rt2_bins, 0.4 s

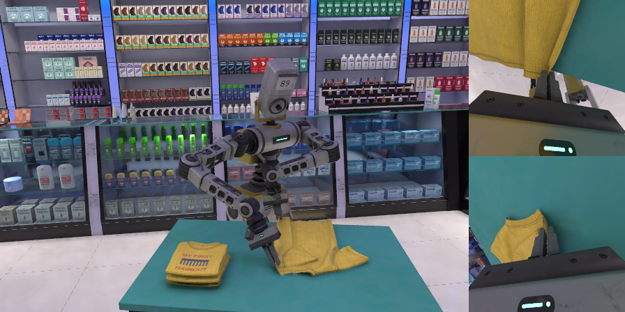R 463 -412 24, 47 14 -87, -66 -59 -46, 4. L 210 -122 24, 9 17 -98, -74 -65 -18, 3. Base. Camera 1229 -1220 679, -75 62 -24, 64 76 -3

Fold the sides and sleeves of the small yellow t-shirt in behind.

0 126 126 130 128 128 128 195 127 128 130 128 128 128 194 128 128 128
